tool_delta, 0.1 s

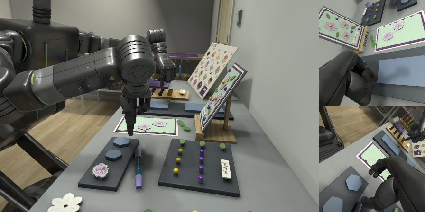R -71 251 573, 0 100 4, -10 -4 99, 54, tips 15 12 124, 23 81 125, 7 81 126, -10 40 66, -21 39 59. L 18 232 945, 0 100 0, -42 1 91, 0, tips 21 -44 80, 17 -48 124, 7 -44 74, -10 -40 66, -22 -39 60. Base. Camera 325, 1 32 95, 100 -3 0

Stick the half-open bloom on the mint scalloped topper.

R526448495502500501499t500500500i500500500r500500499l500500500 L500500500t500500500i500501500m500500500r500501501l500500500 B500500500
